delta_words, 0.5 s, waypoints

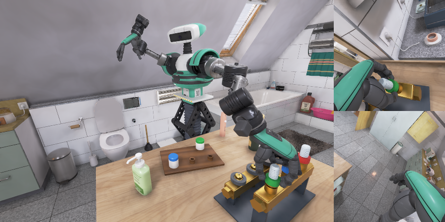R -214 -2 948, 0 100 0, -89 0 -46, 96, tips 15 -12 123, 21 106 124, 4 106 125, -13 107 122, -28 104 102. L 255 317 318, -1 100 -1, -91 0 42, 29, tips 15 -24 125, 24 -68 126, 6 -69 126, -10 -40 66, -22 -40 59. Base. Camera 1393, -2 34 94, 100 7 0

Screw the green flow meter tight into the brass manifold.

R right 1 up 1 away 1 tipaway 0 L right 1 down 1 away 1 tipaway 0 close 17t500493499i500505499m500503499r500500498l501500498 B500500499
